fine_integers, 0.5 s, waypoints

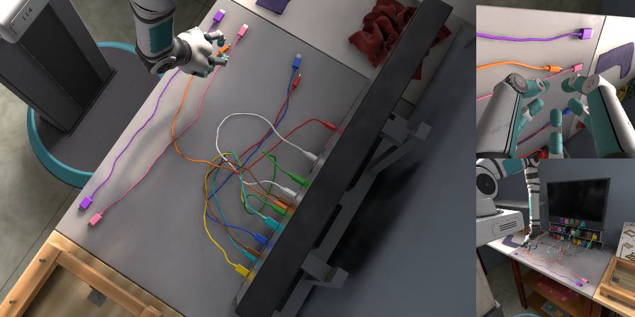R 409 193 85, 17 57 -81, 76 45 48, 37, tips 0 -27 147, 25 -8 147, 16 21 147, -15 21 147, -25 -8 147. Base. Camera 748 -244 1274, -11 19 -98, 85 53 1
40896,19325,8452,-12947,-25829,-9313,3669,0,-2651,14676,2541,-837,14677,1554,2113,14675,-1516,2149,14704,-2499,-788,14669,0,0,0

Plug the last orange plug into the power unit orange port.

40930,23780,3139,-12915,-25669,-9712,3686,0,-2660,14676,2548,-849,14673,1523,2084,14678,-1529,2183,14717,-2489,-783,14650,22,-6,0
